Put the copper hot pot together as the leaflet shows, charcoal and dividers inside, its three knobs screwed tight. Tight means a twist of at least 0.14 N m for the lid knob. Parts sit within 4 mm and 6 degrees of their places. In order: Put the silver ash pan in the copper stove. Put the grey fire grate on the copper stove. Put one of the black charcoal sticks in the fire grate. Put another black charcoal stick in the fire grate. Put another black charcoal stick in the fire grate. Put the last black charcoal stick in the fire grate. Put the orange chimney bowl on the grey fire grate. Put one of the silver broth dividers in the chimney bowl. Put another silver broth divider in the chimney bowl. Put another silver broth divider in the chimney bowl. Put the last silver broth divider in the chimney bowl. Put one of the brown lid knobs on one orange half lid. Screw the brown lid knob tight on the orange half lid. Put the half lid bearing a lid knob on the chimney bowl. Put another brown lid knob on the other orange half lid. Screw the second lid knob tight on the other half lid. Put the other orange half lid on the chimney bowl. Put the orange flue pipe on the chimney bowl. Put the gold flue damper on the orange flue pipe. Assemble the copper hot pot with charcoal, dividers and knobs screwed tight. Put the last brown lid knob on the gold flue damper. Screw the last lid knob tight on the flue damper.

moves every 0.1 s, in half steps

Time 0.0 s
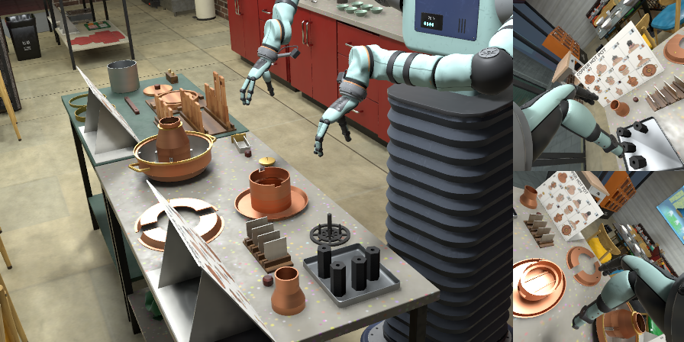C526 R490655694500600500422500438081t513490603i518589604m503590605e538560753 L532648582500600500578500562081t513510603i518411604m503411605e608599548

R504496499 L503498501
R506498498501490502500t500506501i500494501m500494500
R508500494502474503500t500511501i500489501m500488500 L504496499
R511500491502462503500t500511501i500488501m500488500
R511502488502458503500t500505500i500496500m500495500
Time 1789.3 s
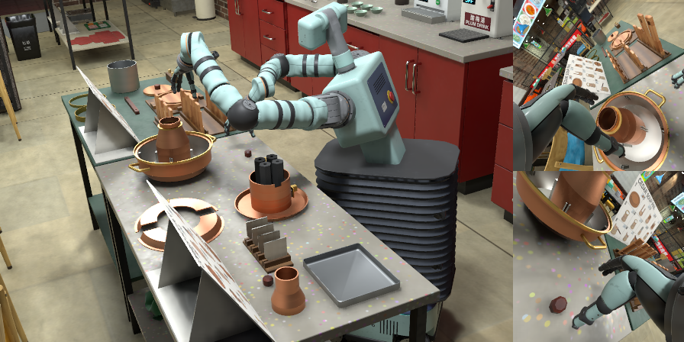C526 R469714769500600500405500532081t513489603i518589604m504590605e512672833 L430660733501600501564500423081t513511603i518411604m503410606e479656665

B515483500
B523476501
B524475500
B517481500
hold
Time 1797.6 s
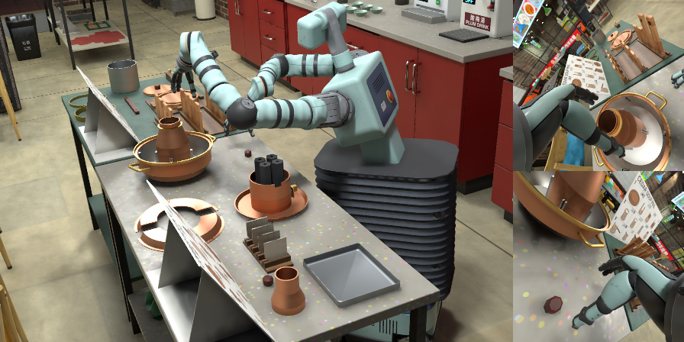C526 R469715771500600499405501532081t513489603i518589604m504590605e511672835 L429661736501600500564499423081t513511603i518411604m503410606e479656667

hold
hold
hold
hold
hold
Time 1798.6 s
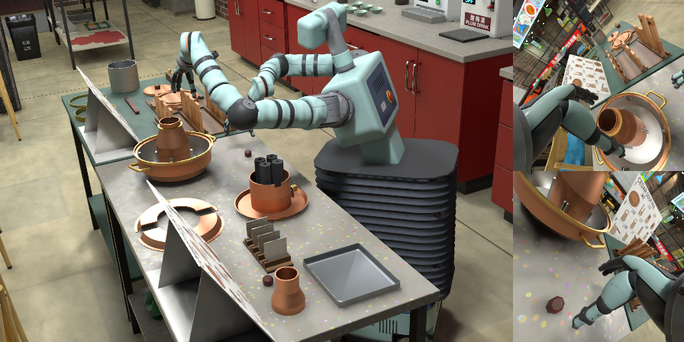C526 R469714770500600500405500532081t513489603i518589604m504590605e511672835 L430660735501600501564500424081t513511603i518411604m503410606e479656666

B512487501
B520479501
B522477501
B517483501
hold
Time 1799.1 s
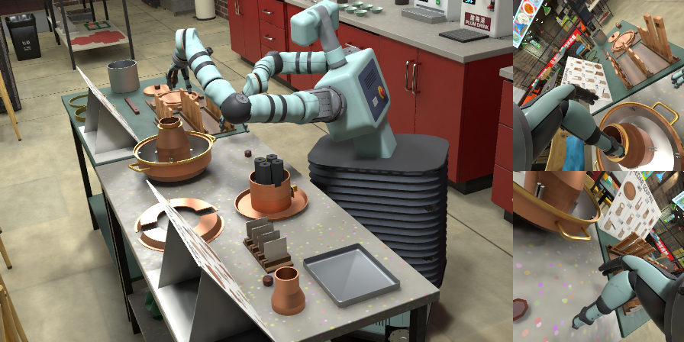C526 R464715783501600499405501532081t513489603i518589604m504590605e506672847 L424661749501600500565499424081t513511603i518411604m503410606e475656678

hold
hold
hold
hold
hold
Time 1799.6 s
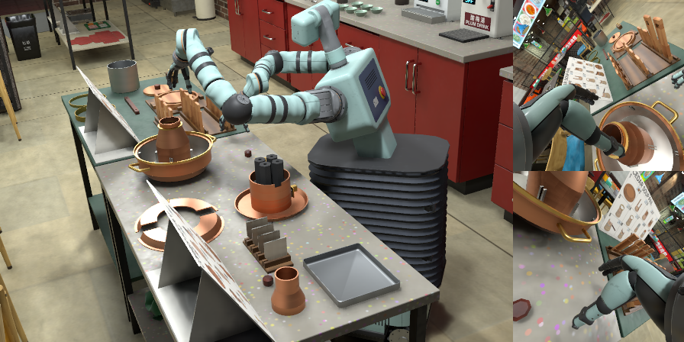C526 R464714782500600500405500532081t513489603i518589604m504590605e506672847 L425660746501600501565500424081t513511603i518411604m503410606e475656678

hold
hold
hold
hold
hold
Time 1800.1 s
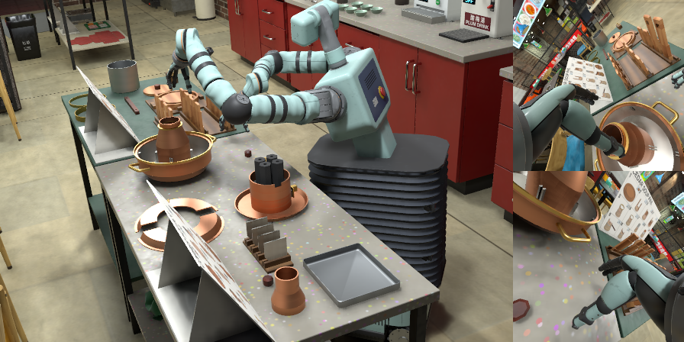C526 R464714781500600500405500532081t513489603i518589604m504590605e506672846 L425660746501600501565500424081t513511603i518411604m503410606e475656678

hold
hold
hold
hold
hold
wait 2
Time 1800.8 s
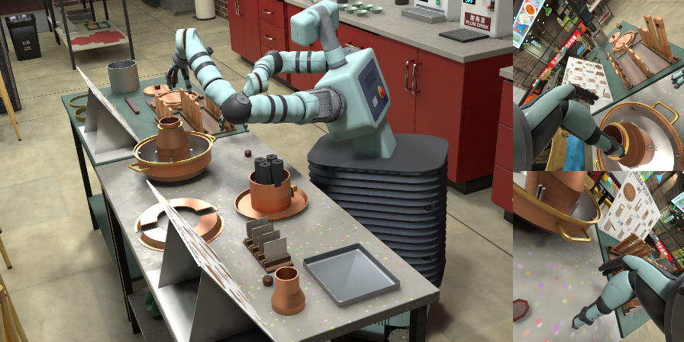C526 R464714782500600500405500532081t513489603i518589604m504590605e506672847 L425660746501600501565500424081t513511603i518411604m503410606e475656678

hold
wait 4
B495505499
B484514498
B476522498
B474523498
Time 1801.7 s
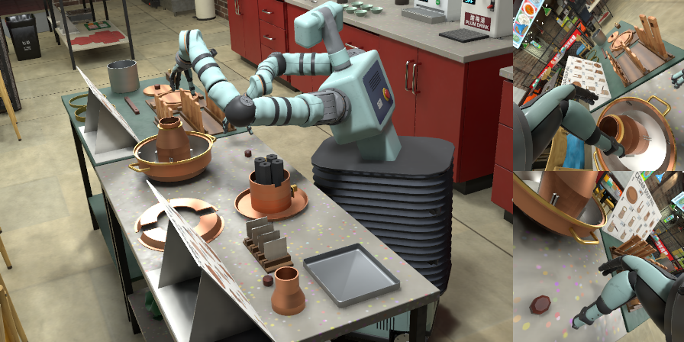C526 R469714773500600500405500532081t513489603i518589604m504590605e510672839 L429660738500600500564500423081t513511603i518411604m503410606e478656671

B480518498
hold
hold
hold
hold
